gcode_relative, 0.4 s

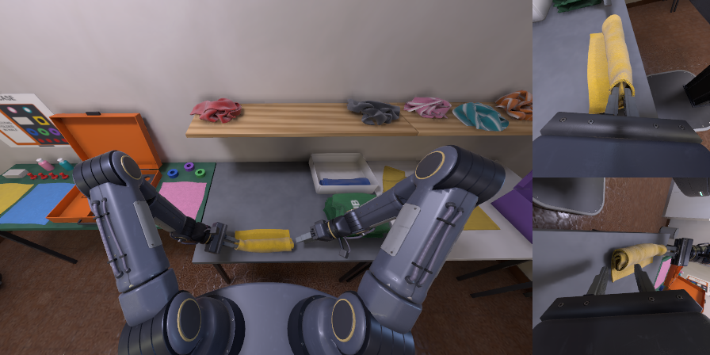R 342 -147 74, -1 72 -70, -21 68 70, 46. L 342 123 35, 0 -77 -64, -97 16 -20, 9. Base. Head 0 48. Camera 52 0 774, 67 0 -74, 0 -100 0

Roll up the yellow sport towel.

T1 G91 G1 X-1.7 Y1.7 Z7.3 A-9.0 B-23.5 C30.3 S51.4
T2 G91 G1 X0.0 Y0.0 Z0.0 A0.0 B0.0 C0.0 S4.4
